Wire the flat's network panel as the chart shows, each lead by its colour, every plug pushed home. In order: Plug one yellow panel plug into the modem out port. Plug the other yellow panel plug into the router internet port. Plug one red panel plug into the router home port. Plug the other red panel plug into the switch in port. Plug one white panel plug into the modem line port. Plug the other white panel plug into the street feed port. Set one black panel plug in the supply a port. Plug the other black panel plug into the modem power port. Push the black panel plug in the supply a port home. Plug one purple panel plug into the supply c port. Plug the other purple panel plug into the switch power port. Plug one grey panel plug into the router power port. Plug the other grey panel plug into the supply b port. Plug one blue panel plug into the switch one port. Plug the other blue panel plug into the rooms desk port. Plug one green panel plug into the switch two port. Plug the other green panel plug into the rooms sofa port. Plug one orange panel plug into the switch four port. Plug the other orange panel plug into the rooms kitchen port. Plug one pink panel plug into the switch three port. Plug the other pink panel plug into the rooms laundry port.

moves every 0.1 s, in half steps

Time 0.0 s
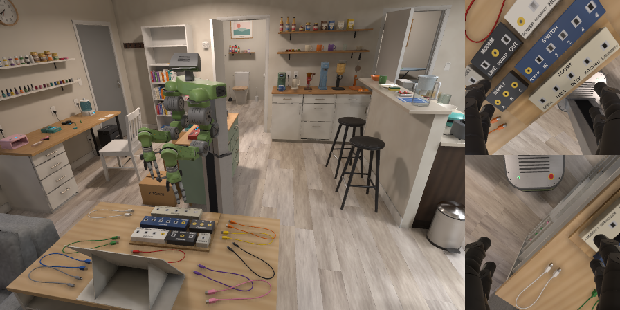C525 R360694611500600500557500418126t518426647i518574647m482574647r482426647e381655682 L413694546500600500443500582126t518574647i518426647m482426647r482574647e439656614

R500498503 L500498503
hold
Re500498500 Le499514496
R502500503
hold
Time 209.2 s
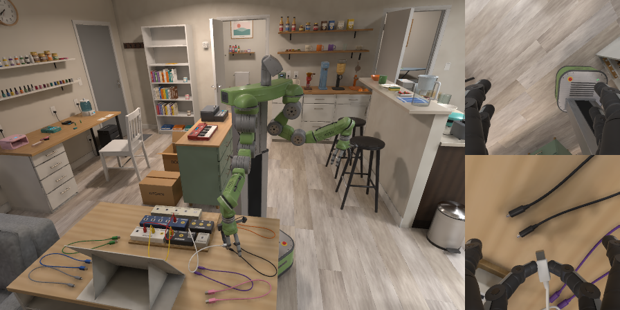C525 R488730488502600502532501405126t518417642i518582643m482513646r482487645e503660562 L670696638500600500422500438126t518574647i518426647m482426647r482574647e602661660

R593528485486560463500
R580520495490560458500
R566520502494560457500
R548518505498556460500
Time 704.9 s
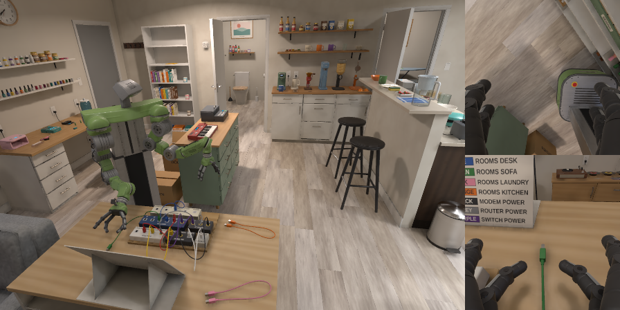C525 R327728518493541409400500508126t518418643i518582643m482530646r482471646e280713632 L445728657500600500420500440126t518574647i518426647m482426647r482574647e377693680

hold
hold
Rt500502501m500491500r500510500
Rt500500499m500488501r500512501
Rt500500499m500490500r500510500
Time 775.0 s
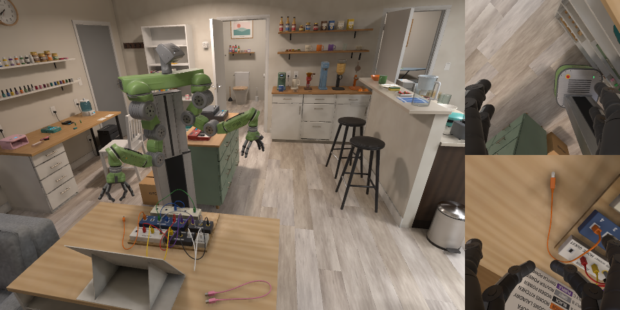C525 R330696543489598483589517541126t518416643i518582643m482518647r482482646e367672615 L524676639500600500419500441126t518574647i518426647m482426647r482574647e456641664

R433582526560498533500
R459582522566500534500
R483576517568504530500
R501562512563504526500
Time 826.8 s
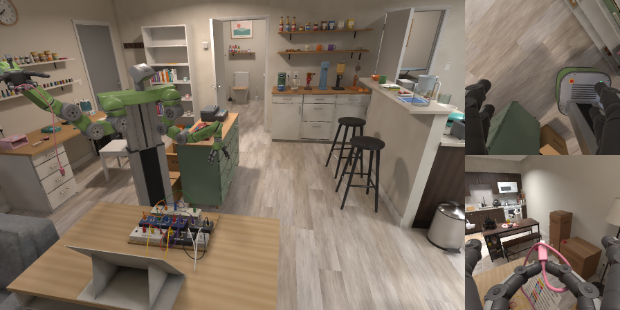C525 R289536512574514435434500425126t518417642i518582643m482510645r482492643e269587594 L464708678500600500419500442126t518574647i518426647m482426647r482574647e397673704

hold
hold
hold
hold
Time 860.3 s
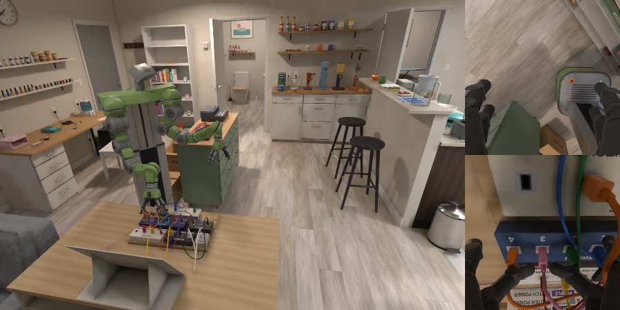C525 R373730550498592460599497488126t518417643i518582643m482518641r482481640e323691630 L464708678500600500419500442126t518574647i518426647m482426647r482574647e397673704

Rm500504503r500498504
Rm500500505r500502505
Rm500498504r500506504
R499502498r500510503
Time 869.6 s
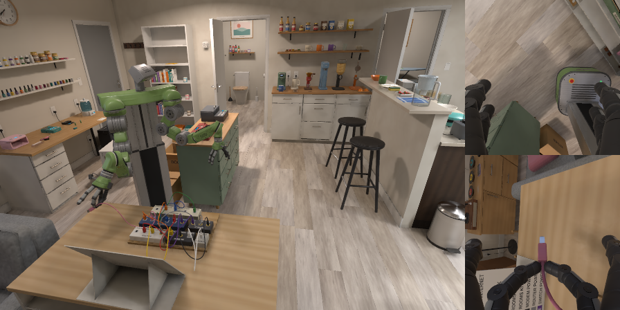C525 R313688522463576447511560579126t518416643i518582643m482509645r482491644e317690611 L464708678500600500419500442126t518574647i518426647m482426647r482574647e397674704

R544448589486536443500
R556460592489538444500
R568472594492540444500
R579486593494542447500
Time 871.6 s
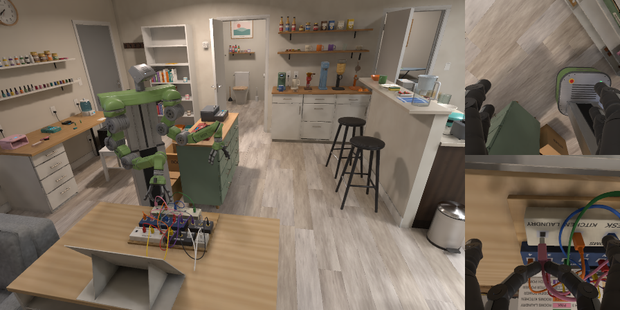C525 R373724576493586450599501488126t518416643i518582643m482509645r482491644e314690645 L464708678500600500419500442126t518574647i518426647m482426647r482574647e397674704

hold
hold
hold
hold
R497502500498494497500
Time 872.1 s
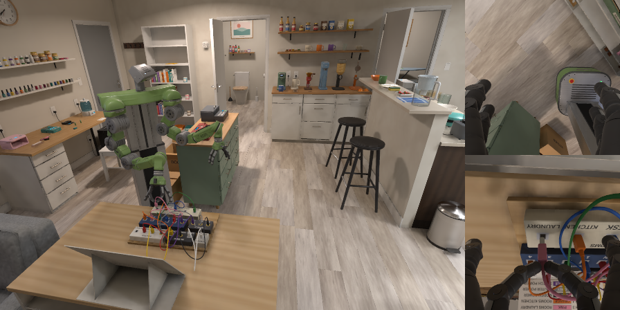C525 R373724576493586450599501488126t518416643i518582643m482509645r482491644e314690645 L464708678500600500419500442126t518574647i518426647m482426647r482574647e397674704

R497506500497490495500
R496508501
R498506501
R498506501
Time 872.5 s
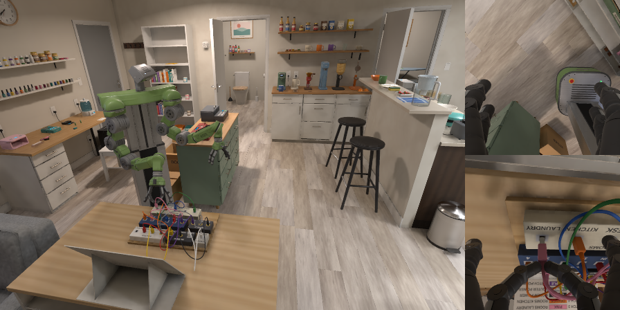C525 R373726575497586449600499493126t518416643i518582643m482509645r482491644e311692646 L464708678500600500419500442126t518574647i518426647m482426647r482574647e397674704

R498506501
R498508501
R498508501
R498508501
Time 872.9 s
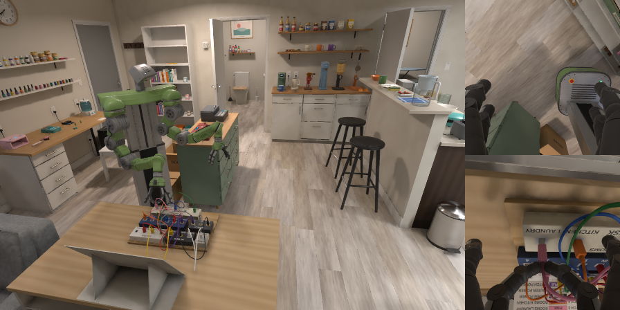C525 R373727575497586448600499492126t518416643i518582643m482509644r482491644e311692647 L464708678500600500419500442126t518574647i518426647m482426647r482574647e397674704

R498512501500498500500
hold
hold
hold
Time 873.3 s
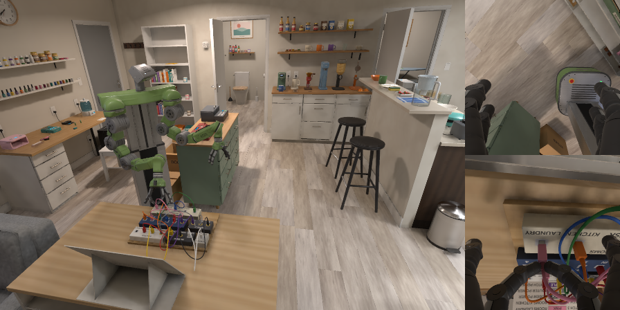C525 R373728575497585448600499493126t518416643i518582643m482509644r482491644e311692647 L464708678500600500419500442126t518574647i518426647m482426647r482574647e397674704

hold
R497508502
R497512502
R498516501
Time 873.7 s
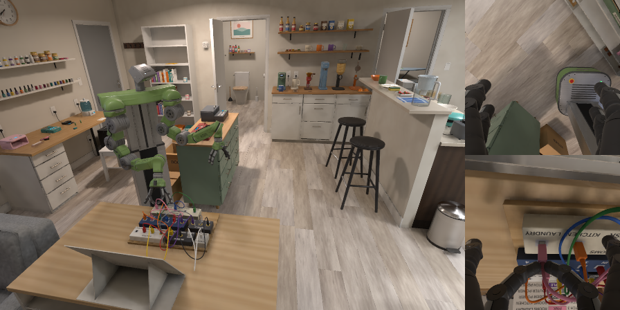C525 R373728576497585448600499493126t518416643i518582643m482509644r482491644e310692647 L464708679500600500419500442126t518574647i518426647m482426647r482574647e397674704

R498518501
R498520501
R498524501
R497524500
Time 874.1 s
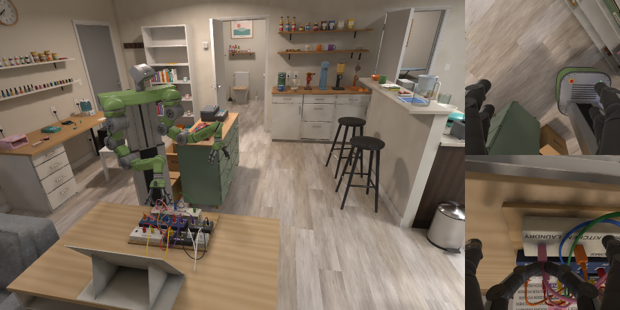C525 R373730576497585447600499493126t518416643i518582643m482509644r482490644e310693647 L464708679500600500419500442126t518574647i518426647m482426647r482574647e397674704

R497524502
R497528502
R497530502
R497532502
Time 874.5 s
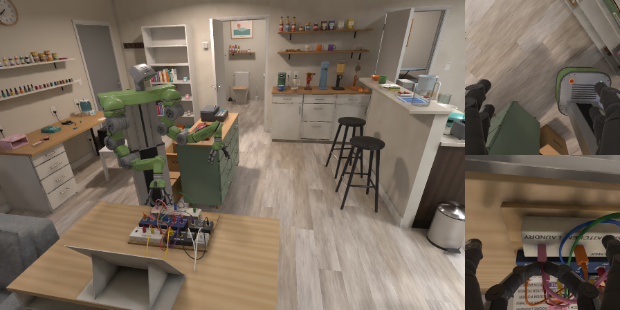C525 R373730575498584446600498493126t518416643i518582643m482508643r482490643e310693647 L464708679500600500419500442126t518574647i518426647m482426647r482574647e397674704

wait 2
R497530502
R498532504
R498534504
R498538504
R498540504
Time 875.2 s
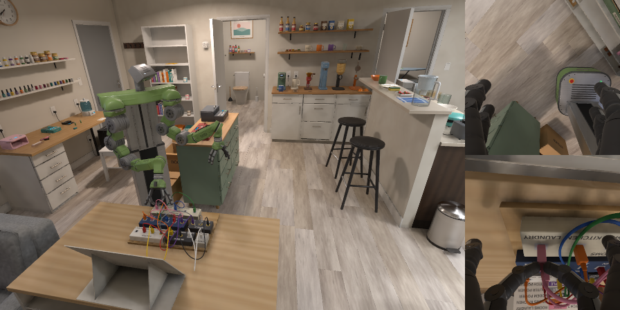C525 R373730575498584445600498493126t518416643i518582643m482508643r482489643e310693647 L464708679500600500419500442126t518574647i518426647m482426647r482574647e397674704

R498544504
R496546505
R496548505
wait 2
R496536505
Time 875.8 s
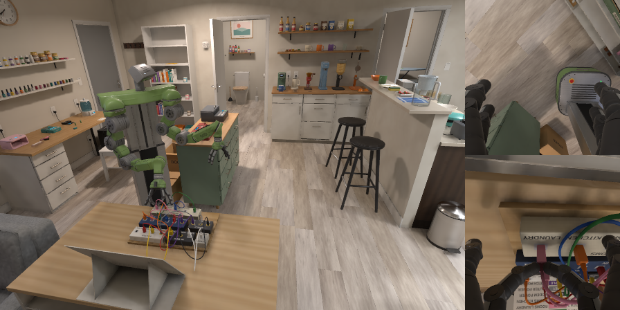C525 R373730575498583445600497493126t518416643i518582643m482508642r482489642e310693647 L464708679500600500419500442126t518574647i518426647m482426647r482574647e397674704

R496524505
R496514505
R498506504
R498504504
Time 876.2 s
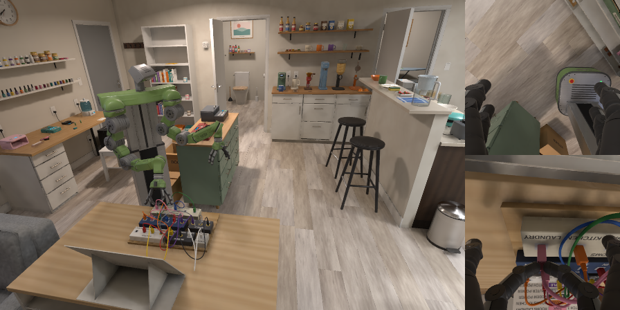C525 R373730576497585447600499493126t518416643i518582643m482508643r482489643e310693647 L464708678500600500419500441126t518574647i518426647m482426647r482574647e397674704

hold
hold
Rt500502501m500508500r500495500
Rt500500499m500514499r500486499
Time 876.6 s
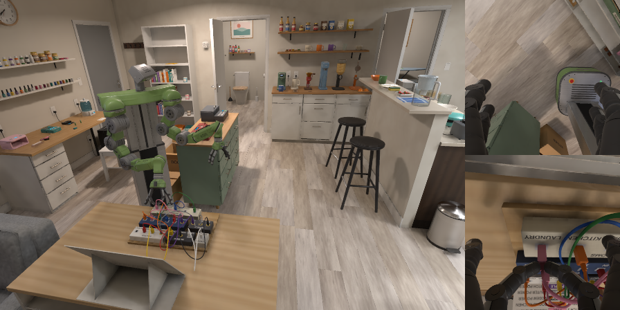C525 R373730576497585448600499493126t518417643i518582643m482511643r482488643e310693647 L464708678500600500419500442126t518574647i518426647m482426647r482574647e397673704

Rt500499499m500512497r500487497
Rt500499499m500511499r500487499
Rm500502502r500498502
Rm500498504r500504504
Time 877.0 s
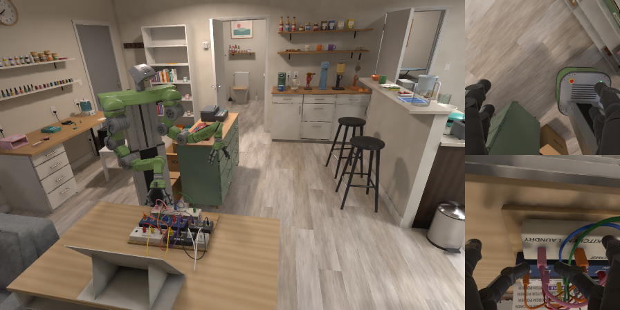C525 R373731576497586448600499493126t518417642i518582643m482522643r482476643e310693647 L464708678500600500419500442126t518574647i518426647m482426647r482574647e397673704

Rm500496504r500506504
Rr500505502
Rr500503501
Rt500501501
hold
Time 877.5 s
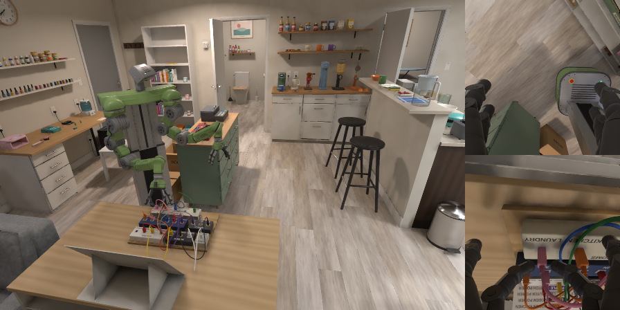C525 R373731576497586448600499493126t518417642i518582643m482518646r482482646e310693647 L464708678500600500419500442126t518574647i518426647m482426647r482574647e397673704

hold
R497484510t500499500
R500468520
R502446533
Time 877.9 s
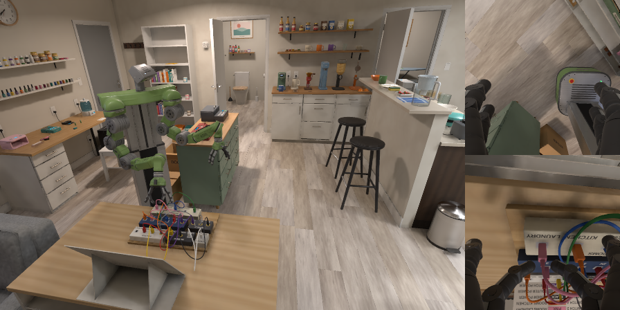C525 R373727578498586448600499493126t518416643i518582643m482518646r482482646e310692647 L464708678500600500419500442126t518574647i518426647m482426647r482574647e397673704

R501430543
R500418552t500501500
R501410553
R501410553
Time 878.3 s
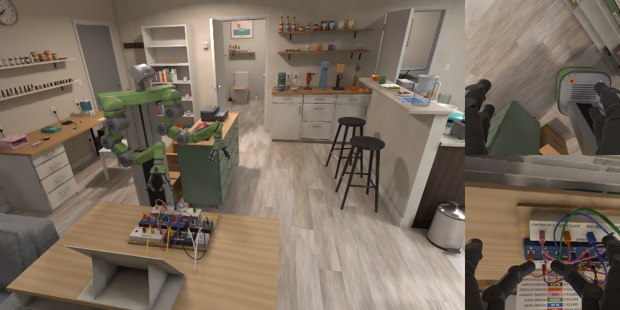C525 R374709589498585448600499494126t518417643i518582643m482518646r482482646e309687648 L464708678500600500419500442126t518574647i518426647m482426647r482574647e397673704

R502416550
R501428543
R500442534
R498468521
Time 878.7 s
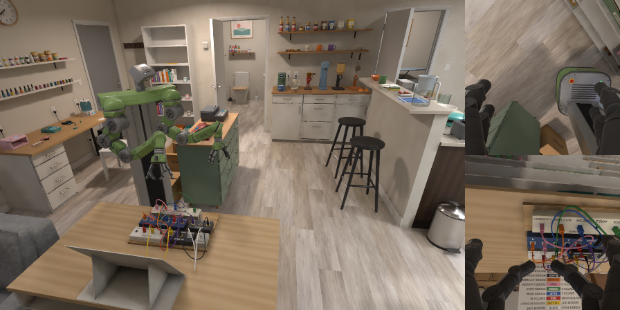C525 R374696597498585448600499494126t518417643i518582643m482518646r482482646e311680649 L464708678500600500419500442126t518574647i518426647m482426647r482574647e397674704

R499488508
hold
hold
R485496503t500517504i500476504m500539500r500460500
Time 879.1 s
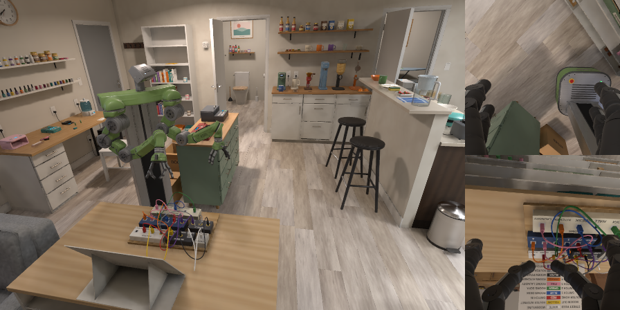C525 R374695597497586448600499493126t518418643i518581643m482520647r482481647e311678649 L464708678500600500419500442126t518574647i518426647m482426647r482574647e397674704

R470490507t500519504i500481504m500545500r500455500e479502508
R451484511t500509503i500493502m500543499r500457499e465502510
R440480513t500494500i500509500m500527498r500473498e458500513
R433478513e453498517
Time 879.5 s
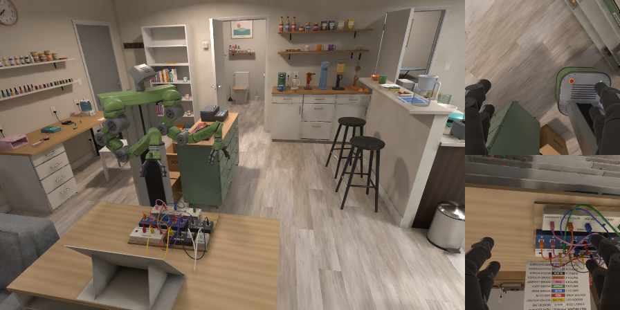C525 R365692599498586448600498494126t518428647i518572647m482571647r482429647e304679651 L464708678500600500419500441126t518574647i518426647m482426647r482574647e397674704

R435478512m500506499e453496517
R444482511e457494516
R455486510e467492512
R467490506e477494509
